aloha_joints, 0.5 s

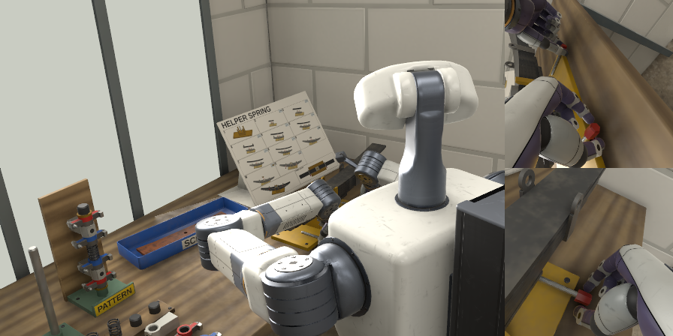R joints 41 46 -35 92 19 -91 98, 638 -414 822, 29 10 -95, 32 -95 0, 10, tips 15 29 124, 15 64 125, 6 43 74, -10 40 66, -21 39 60. L joints 78 -4 -93 75 48 -52 10, 570 -209 821, 41 12 -91, -28 96 0, 11, tips 15 -28 125, 15 -65 125, 6 -44 74, -10 -40 66, -21 -39 60. Torso joints 607. Base. Camera -501 608 1598, 80 -46 -38, -52 -85 -9
[1.359, -0.066, -1.621, 1.316, 0.836, -0.899, 0.176, 0.12, 0.015, -0.028, 0.125, 0.015, -0.065, 0.125, 0.006, -0.044, 0.074, -0.010, -0.040, 0.066, -0.021, -0.039, 0.060, 0.724, 0.798, -0.612, 1.598, 0.335, -1.592, 1.702, 0.11, 0.015, 0.029, 0.124, 0.015, 0.064, 0.125, 0.006, 0.043, 0.074, -0.010, 0.040, 0.066, -0.021, 0.039, 0.060, 0.607, 0.000, 0.000, 0.000]

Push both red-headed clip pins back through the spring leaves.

[1.357, -0.066, -1.619, 1.315, 0.832, -0.899, 0.175, 0.03, 0.015, -0.034, 0.125, 0.015, -0.061, 0.125, 0.006, -0.044, 0.075, -0.010, -0.040, 0.066, -0.021, -0.039, 0.060, 0.722, 0.800, -0.612, 1.601, 0.335, -1.592, 1.703, 0.03, 0.015, 0.034, 0.124, 0.015, 0.060, 0.125, 0.006, 0.043, 0.074, -0.010, 0.040, 0.066, -0.021, 0.039, 0.059, 0.607, 0.000, 0.000, 0.000]
